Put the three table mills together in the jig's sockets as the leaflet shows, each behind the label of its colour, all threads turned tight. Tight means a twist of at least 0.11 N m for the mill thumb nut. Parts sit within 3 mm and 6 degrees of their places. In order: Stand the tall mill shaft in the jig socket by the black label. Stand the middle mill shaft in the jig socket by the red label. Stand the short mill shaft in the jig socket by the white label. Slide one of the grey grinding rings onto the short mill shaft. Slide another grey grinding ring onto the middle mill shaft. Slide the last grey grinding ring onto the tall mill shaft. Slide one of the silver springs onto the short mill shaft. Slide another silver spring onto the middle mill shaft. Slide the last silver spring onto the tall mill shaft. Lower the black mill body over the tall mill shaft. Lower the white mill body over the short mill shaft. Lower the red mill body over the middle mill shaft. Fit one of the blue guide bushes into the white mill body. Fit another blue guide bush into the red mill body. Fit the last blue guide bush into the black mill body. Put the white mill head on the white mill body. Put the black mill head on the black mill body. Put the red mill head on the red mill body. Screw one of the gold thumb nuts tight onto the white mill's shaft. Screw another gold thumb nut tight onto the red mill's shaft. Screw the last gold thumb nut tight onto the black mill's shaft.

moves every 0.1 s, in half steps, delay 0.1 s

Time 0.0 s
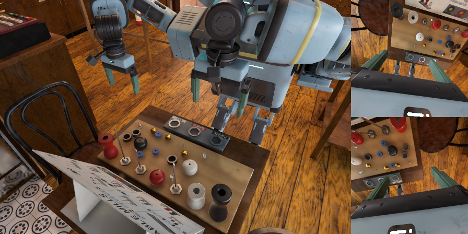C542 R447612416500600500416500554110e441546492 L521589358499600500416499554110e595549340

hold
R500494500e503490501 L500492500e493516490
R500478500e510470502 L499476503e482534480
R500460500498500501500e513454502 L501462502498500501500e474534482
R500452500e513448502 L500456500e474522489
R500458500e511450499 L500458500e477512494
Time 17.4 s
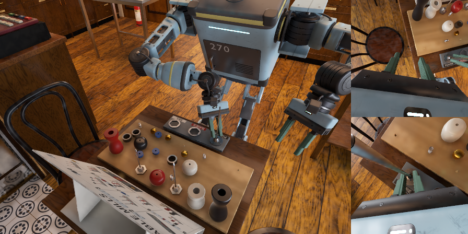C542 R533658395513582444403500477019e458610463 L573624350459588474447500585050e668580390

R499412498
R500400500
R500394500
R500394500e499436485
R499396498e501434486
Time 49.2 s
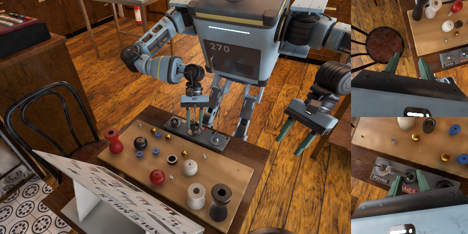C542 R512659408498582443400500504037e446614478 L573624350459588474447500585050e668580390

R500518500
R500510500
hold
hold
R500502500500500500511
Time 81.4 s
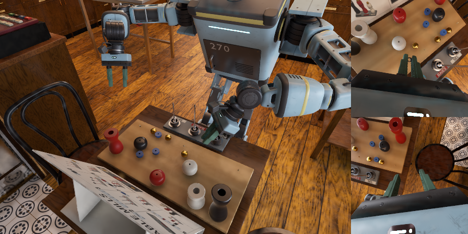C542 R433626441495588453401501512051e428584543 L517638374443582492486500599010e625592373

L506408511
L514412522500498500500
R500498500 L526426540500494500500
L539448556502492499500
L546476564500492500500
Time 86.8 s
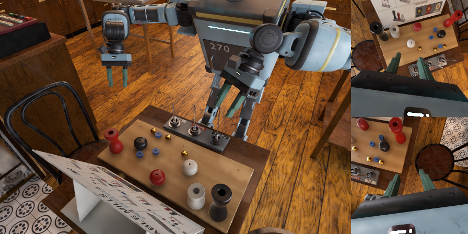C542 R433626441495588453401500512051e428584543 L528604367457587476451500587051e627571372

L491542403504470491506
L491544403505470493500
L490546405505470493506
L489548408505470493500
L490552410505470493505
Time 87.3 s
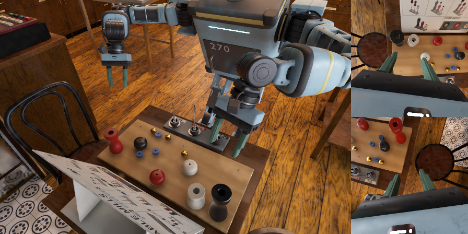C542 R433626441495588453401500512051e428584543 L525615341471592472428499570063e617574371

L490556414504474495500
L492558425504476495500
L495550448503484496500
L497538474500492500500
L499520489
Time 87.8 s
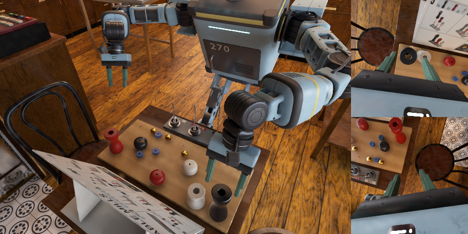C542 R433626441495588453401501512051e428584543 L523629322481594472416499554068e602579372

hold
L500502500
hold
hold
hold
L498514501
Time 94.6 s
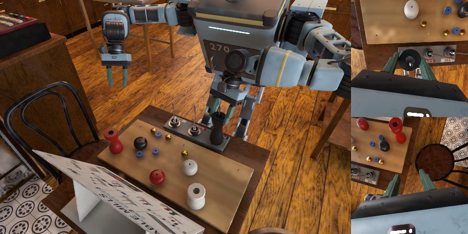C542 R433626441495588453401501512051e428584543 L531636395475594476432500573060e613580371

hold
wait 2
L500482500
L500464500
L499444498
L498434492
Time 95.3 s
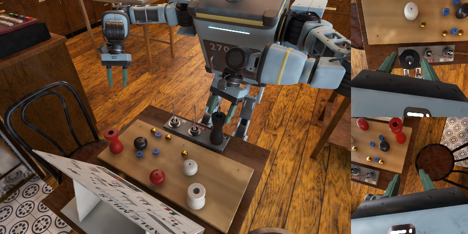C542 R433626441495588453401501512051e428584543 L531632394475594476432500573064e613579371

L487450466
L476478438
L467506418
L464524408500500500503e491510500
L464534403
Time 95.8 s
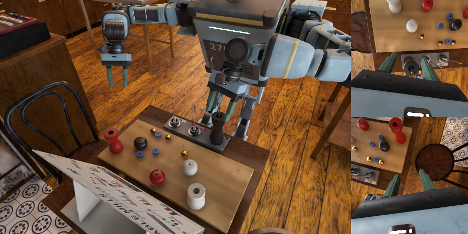C542 R433626441495588453401501512051e428584543 L526622383475594477432500574064e613575371

L462538404
L464544408
L464544408
L464546408
L464546408
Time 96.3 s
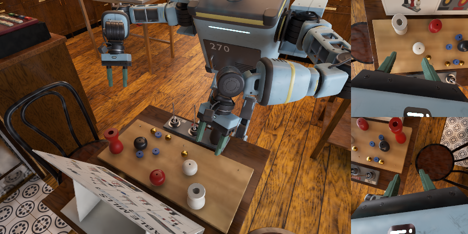C542 R433626441495588453401500512051e428584543 L516633357475594477432500573067e607580371

L465546410
L466544416
L473534437
L483522459
L491510480
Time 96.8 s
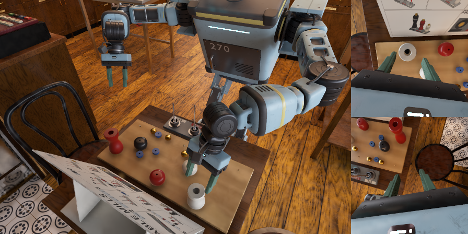C542 R433626441495588453401500512051e428584543 L508644334475594477432499574067e593587374

hold
hold
hold
hold
L498516501
L498530501
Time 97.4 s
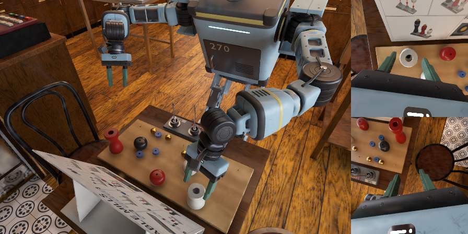C542 R433626441495588453401501512051e428584543 L507645332474594477432500573067e591588375

L498536501
L500530500
L500518500
hold
L500500500
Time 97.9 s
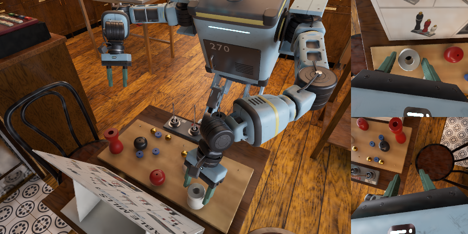C542 R433626441495588453401501512051e428584543 L506653332475594477432500573067e590592376

L500500500501500502460
L500500500501498502460
L500500500500500500460
L500500500500500500490
L500500500500500500490
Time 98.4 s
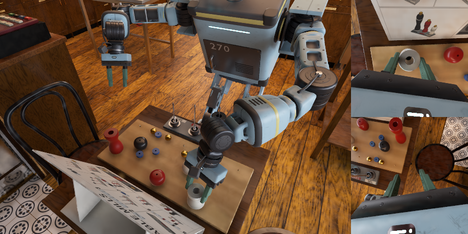C542 R433626441495588453401501512051e428584543 L506653332474594477432499573051e590592375

L500500500500500500490
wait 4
L500486500
L498470505
L496448522
L491438543
L487436564
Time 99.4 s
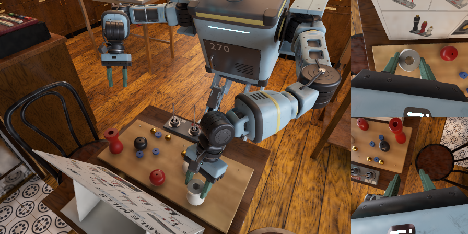C542 R433626441495588453401501512051e428584543 L506647334474594477432499573051e592589375

L485446578
L483456586
L482462589
L481466592e486472503
L481466592
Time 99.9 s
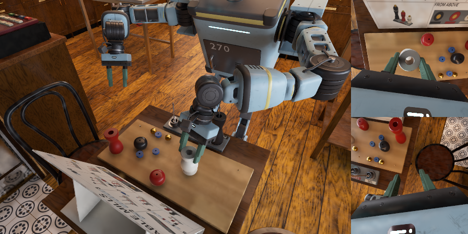C542 R433626441495588453401501512051e428584543 L502633355474594477432499573051e593581374

L479470593
L480472595
L480474595
L480474595
L480476595
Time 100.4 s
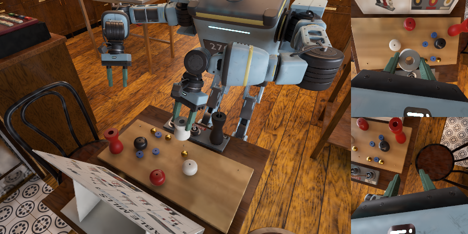C542 R433626441495588453401501512051e428584543 L497625381474594477432499573051e586575376

L480478595
L481480596
L481482596
L479490593
L482498585
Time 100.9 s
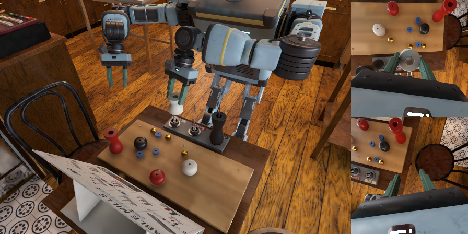C542 R433626441495588453401501512051e428584543 L492619407474594477432499573051e573571383

L487510561
L495516532
L498514513
hold
hold
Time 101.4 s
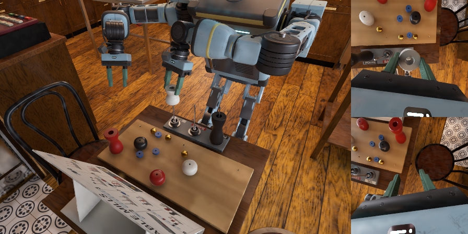C542 R433626441495588453401501512051e428584543 L489621421474594477432500573051e565571388

hold
hold
L502516499
L502534499
L502562499
L500582500
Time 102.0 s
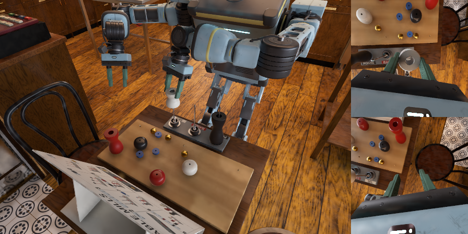C542 R433626441495588453401501512051e428584543 L489626421474594477432499573051e565573388

L500590500
L500582500
L500562500
L500538500
L500524500
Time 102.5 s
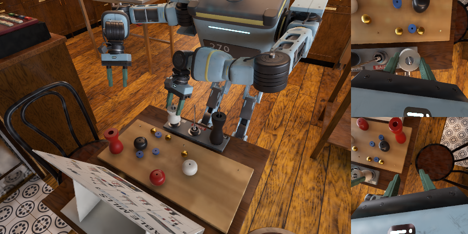C542 R433626441495588453401501512051e428584543 L489647421474594477432500573051e564585388

L501520502
L501512502
hold
hold
L500502500500500500513
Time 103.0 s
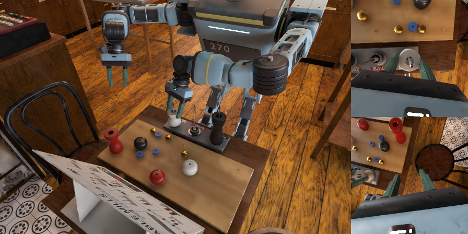C542 R433626441495588453401501512051e428584543 L489650421474594477432500573051e564587389

hold
hold
hold
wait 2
R500504484 L500484500
R499510464503504501504 L500464500
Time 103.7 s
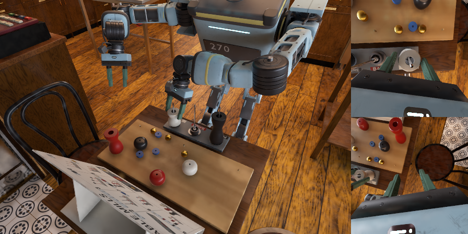C542 R433626440495588453401501512051e428584543 L489650421474594477432500573064e564587389

R500518436506506499500 L501436497
R499522414508508498504 L503414494
R500526402509510500500e496514386 L517406484500502500500
R499528401507512501504e505510386 L534412470498502501497
R501526400506512499500e514512386 L553426456498502501500
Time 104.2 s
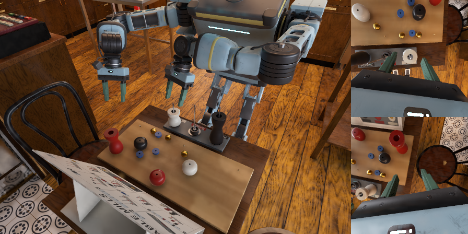C542 R432632420492591459402500519063e425588521 L492630419474594477433499574064e566577386

R501526400508512498504e523512386 L566442444498504501500
R501528400508510498500e531510388 L573460438498506501500
R500524407506510499500e537508396 L576472434497504504500
R499518430504508500500e533502421 L579482435497504504500
R499512455503504501500 L580486434496506502496
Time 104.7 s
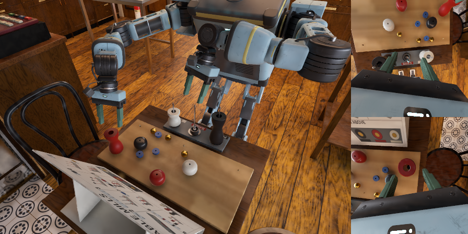C542 R432639393491594467404501528067e432591491 L510617403470592476435499576061e589569376

R498504479501502502500 L580492434498506501500
L580496432498504501496
R500500500 L580500432496504502500
L580502432497504504500
L580504432497504504500e611510517
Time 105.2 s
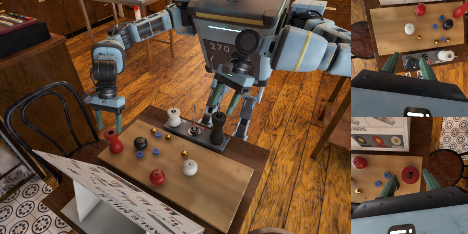C542 R432640389490594468405500530067e435591484 L532615384466591475440500580056e620572371

L580506434497506504497
L580506434497506504500
L580508432499504503500
L580510432498504501500
L580512432496504502497
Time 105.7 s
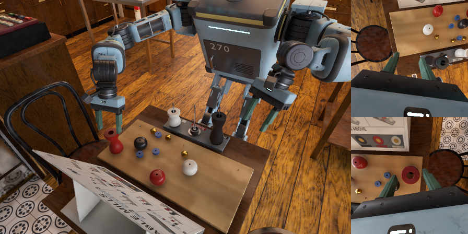C542 R432640389489594467405500530067e435591484 L555617365462589475443499582053e650576379

L577518436497504504500
L571524442497504504500
L550526457498504501500
L526526477
L510516490
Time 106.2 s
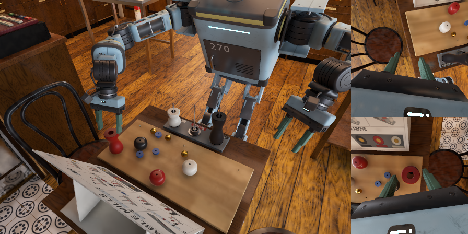C542 R432640389489594467405500530067e435591484 L572623351459588475447499585050e667580389

L503504496498500501500
L500500500
hold
hold
hold
R500514500
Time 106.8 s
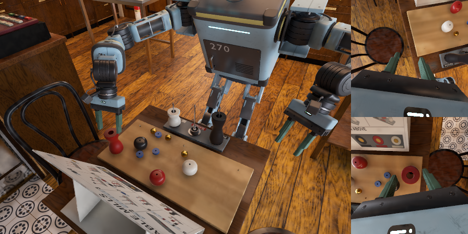C542 R432640389489594468405500530067e435591484 L573624350459587474447500585050e668580390

R500528500
R498536501
R498530501
R500518500
R500506500
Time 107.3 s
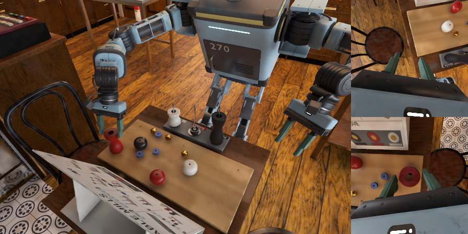C542 R432646389490594468405500530067e436594484 L573624350459587474447500585050e668580390

hold
R500500500500500500460
R500500500499500498460
R500500500499500498460
R500500500500500500490
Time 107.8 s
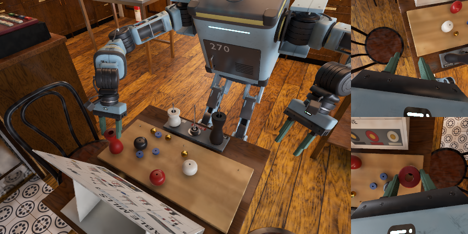C542 R432647389490594467405500530052e436595485 L573624350459587474447500585050e668580390

R500500500500500500490
R500500500500500500490
hold
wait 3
R502484499
R505466502
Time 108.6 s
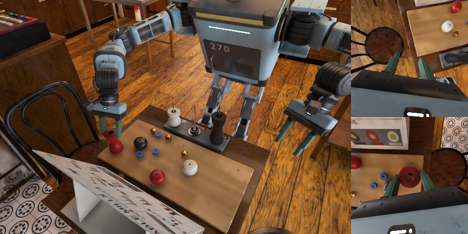C542 R432646389490594467405500530052e436594485 L573624350459587474447500585050e668580390

R522444507
R542430511
R563428516e494464501
R578436519502500499500
R586446520
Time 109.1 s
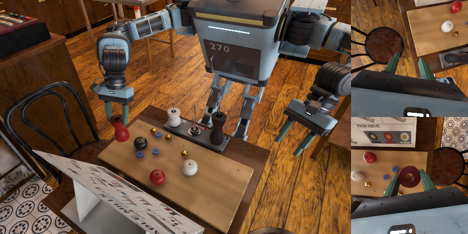C542 R443630392490594467405500530052e434588485 L573624350459587474447500585050e668580390

R590450520
R592454523
R592456523
R594460522
R595462521e518474470
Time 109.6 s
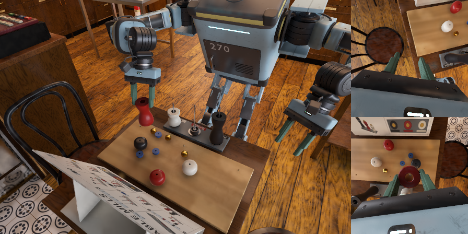C542 R468617398490594468405500530052e435583482 L573624350459587474447500585050e668580390

R596462523
R595464524
R595468524
R596470523
R595476524
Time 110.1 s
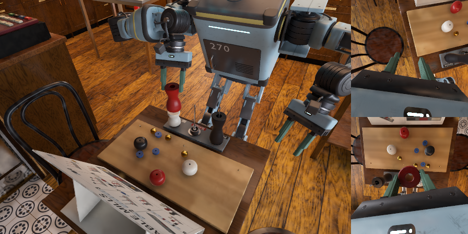C542 R494608404490594468405500530052e442577472 L573624350459587474447500585050e668580390

R588486521
R562500514e531486470
R534514509
R514512504
hold
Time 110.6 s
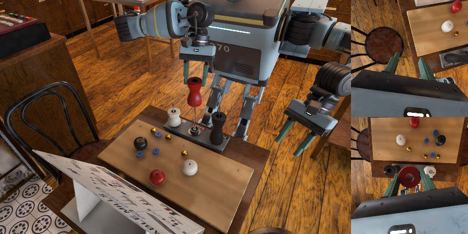C542 R511607408490594468405500530052e451573463 L573624350459587474447500585050e668580390

R500500500
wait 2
R500514500501500502500
R500532500499500503500
R500556500
R500576500
